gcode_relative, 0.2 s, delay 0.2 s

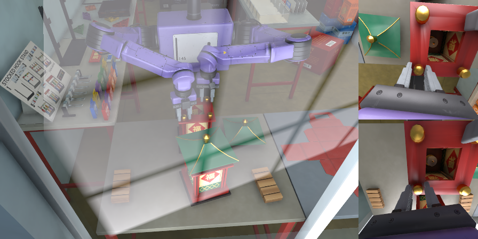R 420 -69 207, 0 0 -100, -20 98 0, 33. L 309 39 207, 0 0 -100, -12 -99 0, 34. Base. Camera 1232 -91 971, -72 0 -69, 4 100 -4

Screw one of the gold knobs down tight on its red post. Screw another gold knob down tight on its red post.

T1 G91 G1 X0.1 Y-0.5 Z0.1 A0.1 B0.1 C24.9 S32.7
T2 G91 G1 X0.0 Y-0.6 Z-0.3 A0.0 B0.0 C24.9 S32.7
